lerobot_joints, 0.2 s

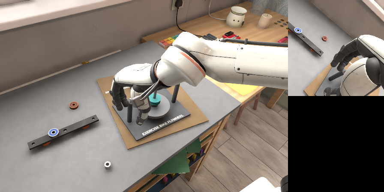R joints -39 -11 113 -38 54 24, 496 276 151, 1 -1 -100, 98 21 1, 56, tips 21 28 177, 34 105 178, 9 105 178, -14 57 94, -30 56 83. Torso joints 291. Base. Camera 125 488 641, 59 -40 -70, -50 -86 7
{"j1.pos": -38.8, "j2.pos": -10.9, "j3.pos": 112.6, "j4.pos": -38.0, "j5.pos": 54.1, "j6.pos": 23.7, "grip.pos": 41, "thumb_x.pos": 20.9, "thumb_y.pos": 27.5, "thumb_z.pos": 176.8, "index_x.pos": 33.7, "index_y.pos": 104.8, "index_z.pos": 177.9, "middle_x.pos": 9.3, "middle_y.pos": 105.4, "middle_z.pos": 178.0, "ring_x.pos": -13.8, "ring_y.pos": 56.8, "ring_z.pos": 93.6, "little_x.pos": -30.3, "little_y.pos": 56.5, "little_z.pos": 82.9, "t1.pos": 290.9, "forward.pos": 0.0, "left.pos": 0.0, "turn_left.pos": 0.0}

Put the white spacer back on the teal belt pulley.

{"j1.pos": -44.9, "j2.pos": -8.3, "j3.pos": 114.8, "j4.pos": -42.3, "j5.pos": 51.9, "j6.pos": 34.2, "grip.pos": 41, "thumb_x.pos": 20.9, "thumb_y.pos": 26.9, "thumb_z.pos": 176.8, "index_x.pos": 33.6, "index_y.pos": 104.8, "index_z.pos": 177.9, "middle_x.pos": 9.3, "middle_y.pos": 105.3, "middle_z.pos": 178.0, "ring_x.pos": -13.8, "ring_y.pos": 56.7, "ring_z.pos": 93.7, "little_x.pos": -30.4, "little_y.pos": 55.5, "little_z.pos": 84.6, "t1.pos": 290.9, "forward.pos": -0.1, "left.pos": 0.0, "turn_left.pos": 0.0}
